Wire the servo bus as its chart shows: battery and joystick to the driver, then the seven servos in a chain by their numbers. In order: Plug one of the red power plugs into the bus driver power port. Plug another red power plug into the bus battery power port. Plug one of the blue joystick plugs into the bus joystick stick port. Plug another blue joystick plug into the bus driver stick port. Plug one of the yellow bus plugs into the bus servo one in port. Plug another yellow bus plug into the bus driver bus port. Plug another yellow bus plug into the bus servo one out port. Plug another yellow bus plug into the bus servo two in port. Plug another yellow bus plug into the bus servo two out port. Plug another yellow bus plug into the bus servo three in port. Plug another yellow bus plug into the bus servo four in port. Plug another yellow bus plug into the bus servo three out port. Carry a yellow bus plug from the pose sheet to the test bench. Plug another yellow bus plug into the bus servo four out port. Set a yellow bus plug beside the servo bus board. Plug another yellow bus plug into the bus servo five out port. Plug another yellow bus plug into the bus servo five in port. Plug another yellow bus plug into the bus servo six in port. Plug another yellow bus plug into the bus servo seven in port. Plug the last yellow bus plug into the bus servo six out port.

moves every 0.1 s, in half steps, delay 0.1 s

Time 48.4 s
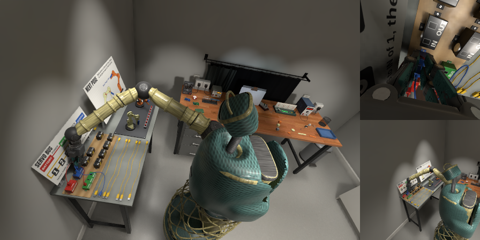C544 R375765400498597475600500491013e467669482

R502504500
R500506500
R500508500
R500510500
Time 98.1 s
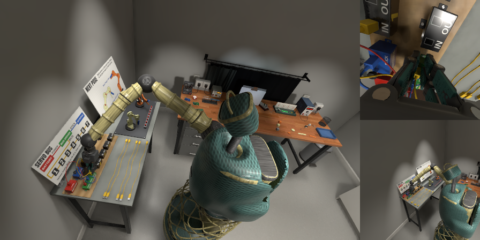C544 R396772395498596474600500491013e472655482

R500502498
hold
hold
hold
R500504498
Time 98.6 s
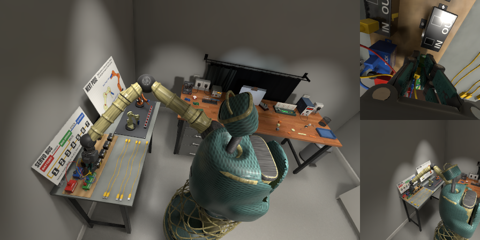C544 R396772395498597474600500491013e471655481

hold
hold
R500500500
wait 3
R500500498500500500510
R500500498500500500508
hold
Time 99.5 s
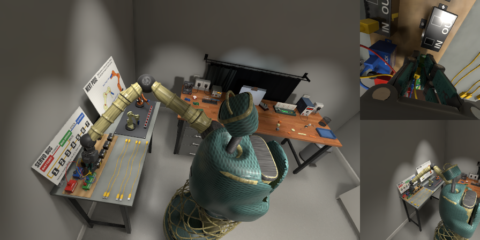C544 R396772395498597474600500491016e471655481

hold
R500492500
R502472502
R503440508504500500500
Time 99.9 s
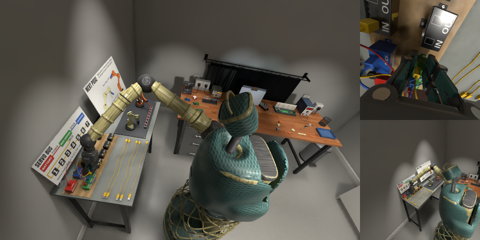C544 R396771395498597474600500491021e472655481

R508398519508500499500
R517380532518500498500e540418498
R534400554539500496500e542404468
R550440576557500492500e536400434
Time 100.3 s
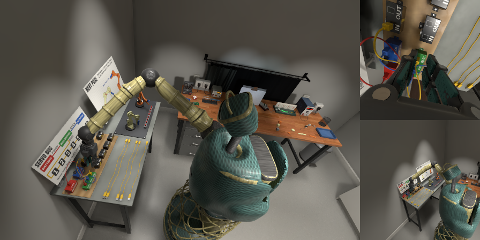C544 R398753399498598481600500491021e478642482

R557472587571500492500e525406402
R562490595580500491500e517420383
R563496600582500491500e511438370
R563500600582500491500e503458365
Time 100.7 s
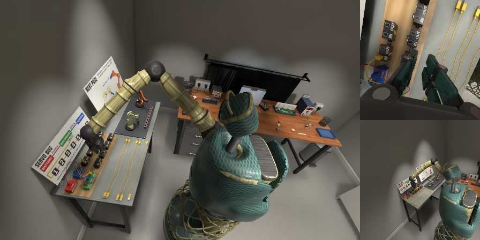C544 R409745417502596528600500491021e484623465

R565512598582500491500e490484360
R566530596582500491497e474516356
R564552596582500491500e456552354
R559568587573500492500e444582369
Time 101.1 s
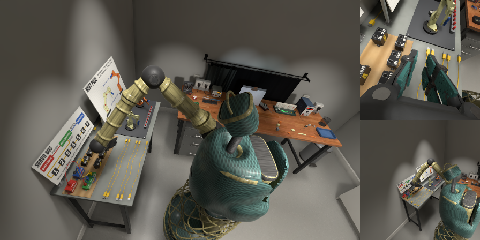C544 R423748439507565575600500491018e483618438

R545576569559500495500e441598399
R531578550541500497500e447598434
R517578530520500498500e455586467
R508570517e467564488
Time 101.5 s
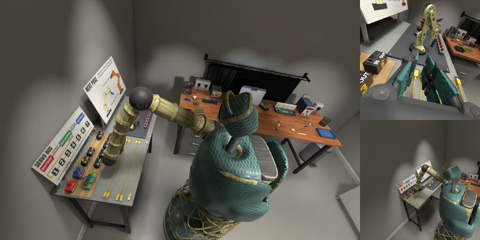C544 R432763454509528595600500490018e472637417

R503548508e480540498
R502530504e488524499
Re496510500
hold
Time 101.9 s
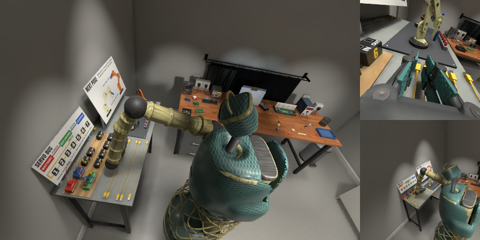C544 R433774457509525596600500490018e467647415

hold
hold
R502504502
R501506506500498500500
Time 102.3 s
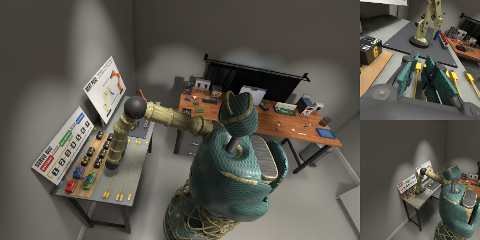C544 R433774457509526596600500490018e467647415

R503508512
R504510515500498500500
R507508513
R505502507
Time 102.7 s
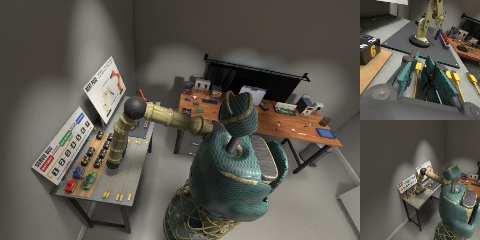C544 R434776459508526596600500492018e466648416

R503500506
R503500510
R502502514
R502502514e498500514
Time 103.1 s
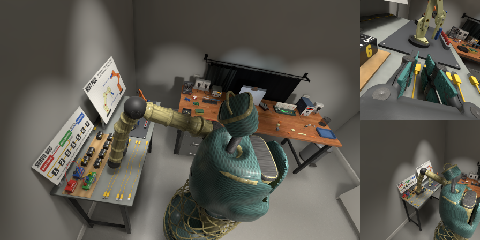C544 R435777461508526596600500492018e466648416

R501502510
R501502506
hold
hold
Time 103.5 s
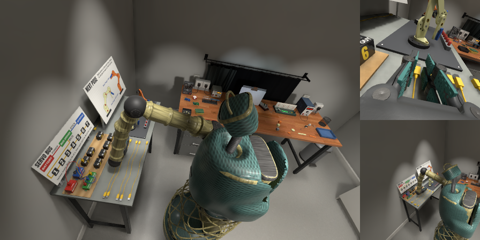C544 R435778463508526596600500492018e466649418

R500498500500498500482
hold
hold
hold
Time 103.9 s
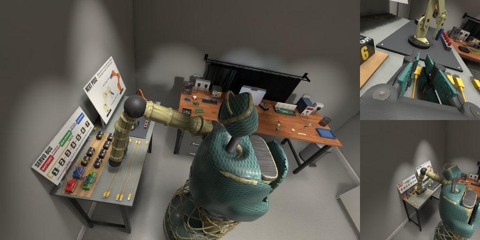C544 R435777464507526596600500493013e466648418

hold
hold
R500484500
R500464498
R501434494494502501500e528436515
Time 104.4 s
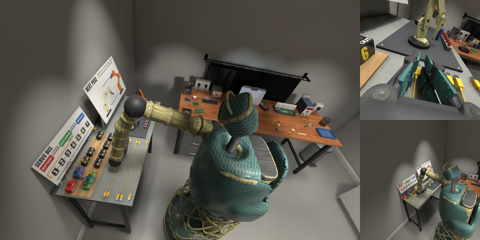C544 R435776464507526596600500493013e466647418

R499410488488502503500e545408531
R499396476472502503500e568380560
R496398461455502503500e584372590
R494402449441502503500e595376623
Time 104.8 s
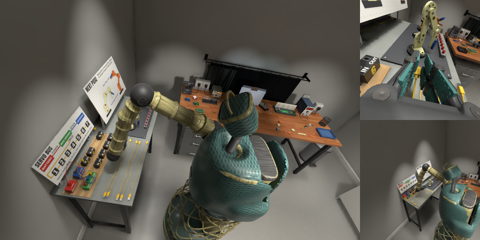C544 R435759461507536593600500492013e476629424

R493412441431502504500e599394638
R489436434425502506500e591426643
R486462430423502507500e572464645
R468484428423502507500e544502648
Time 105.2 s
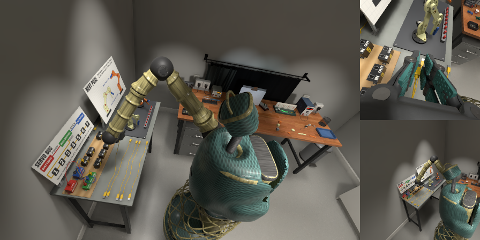C544 R433741448506575566600500492013e496607451

R442498429421500507500
R413504430421500505500
R391506431423502507500
R380504442431502508500e461618612
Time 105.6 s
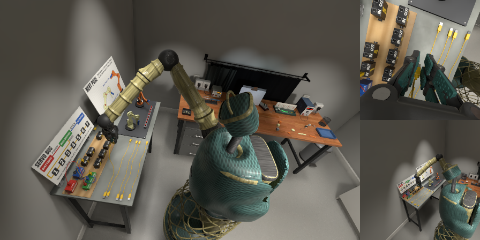C544 R422739432502599516600499492013e500613481

R380502458445502506500e455616579
R384512477465502504500
R384526491483502504500
R394546494494502503500
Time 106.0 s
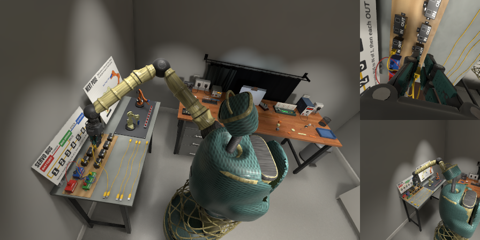C544 R397739423500597478600498491013e490636496

R406566495
R432578500
R462580502e466558484
R486564500
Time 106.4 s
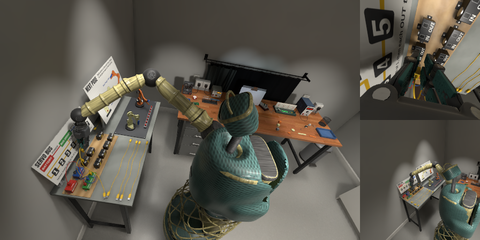C544 R378751423499597475600498491013e477650488

R498542500
R500520500
R500510500
hold
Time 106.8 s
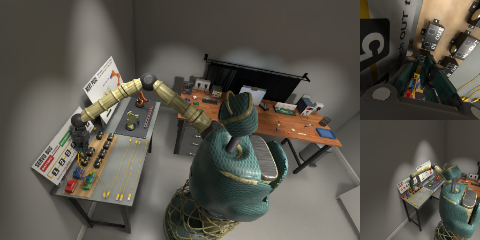C544 R376761423498597475600500490013e474656487

hold
hold
R502502498
R504506498
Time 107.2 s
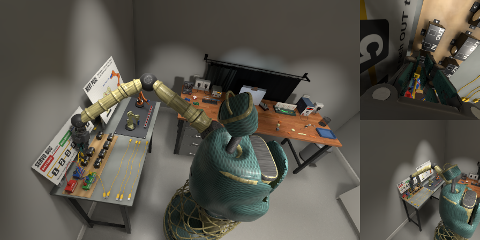C544 R376761423498597475600500490013e474656487

R506510499
R506510501
R506510501
R506510499
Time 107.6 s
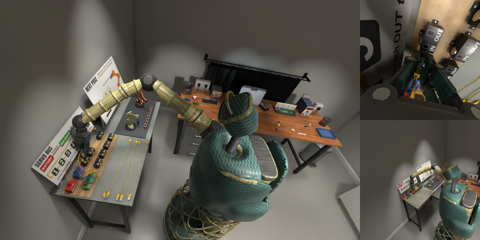C544 R377763423498597475600500490013e474656487

R504510498500498502500
R502510498
R502510500500500500500
R502510500
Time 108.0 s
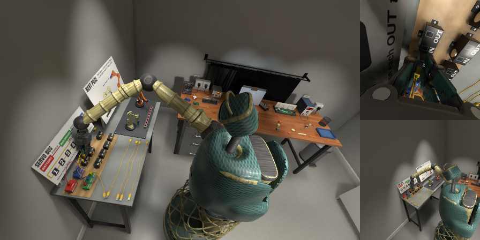C544 R377765423497597475600500491013e474657488

R500510498
R500514498
R500516498
R500516498
